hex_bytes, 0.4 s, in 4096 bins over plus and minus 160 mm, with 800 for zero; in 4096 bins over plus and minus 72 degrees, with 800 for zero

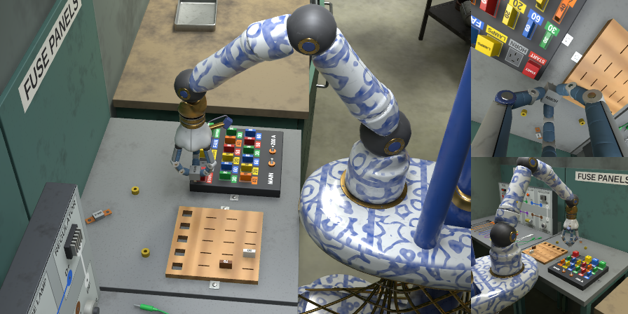R -88 1108 1165, 1 100 -1, -7 -1 -100, 22, tips 0 -16 144, 19 9 145, -18 9 145. Base. Camera 1212, 1 68 74, 100 -1 0

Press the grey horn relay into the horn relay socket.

84942087380480580CF258007F18117F480F7F380F806800800800800
